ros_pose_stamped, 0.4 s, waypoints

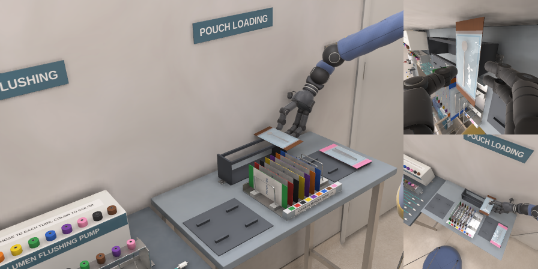R 719 -431 123, 21 69 -70, -21 -66 -72, 51, tips 0 -37 176, 15 36 178, -15 36 178. Base. Camera 21 936 859, 57 -69 -44, -79 -61 -6
pose: {position: {x: 0.7188, y: -0.4311, z: 0.1234}, orientation: {x: -0.910, y: 0.139, z: -0.055, w: 0.386}}
gripper: {position: 0.0510}
thumb: {thumb_x: 0.0000, thumb_y: -0.0374, thumb_z: 0.1765}
index: {index_x: 0.0152, index_y: 0.0361, index_z: 0.1780}
middle: {middle_x: -0.0152, middle_y: 0.0360, middle_z: 0.1779}
base: {forward: 0.0000, left: 0.0000, turn_left: 0.000}

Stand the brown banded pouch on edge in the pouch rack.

pose: {position: {x: 0.7183, y: -0.4334, z: 0.1221}, orientation: {x: -0.897, y: 0.142, z: -0.059, w: 0.414}}
gripper: {position: 0.0410}
thumb: {thumb_x: 0.0000, thumb_y: -0.0305, thumb_z: 0.1764}
index: {index_x: 0.0152, index_y: 0.0308, index_z: 0.1776}
middle: {middle_x: -0.0152, middle_y: 0.0305, middle_z: 0.1775}
